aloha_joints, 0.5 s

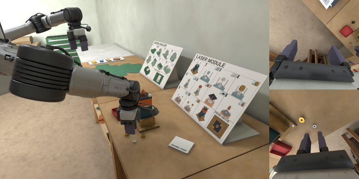R joints 63 100 -92 113 83 -62 -105, 296 -566 68, 0 0 -100, -87 -49 0, 24. L joints 103 6 -85 94 103 -96 89, 441 -80 330, 0 0 -100, 0 -100 0, 94. Torso joints 362. Base. Camera -128 -963 495, 69 60 -40, 63 -77 -6
[1.791, 0.104, -1.479, 1.639, 1.799, -1.668, 1.556, 1.00, 1.105, 1.743, -1.597, 1.971, 1.443, -1.090, -1.829, 0.26, 0.362, 0.000, 0.000, 0.000]

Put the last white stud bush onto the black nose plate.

[1.792, 0.104, -1.478, 1.638, 1.799, -1.669, 1.556, 1.00, 1.056, 1.698, -1.660, 1.928, 1.401, -0.985, -1.813, 0.26, 0.361, 0.000, 0.000, 0.000]
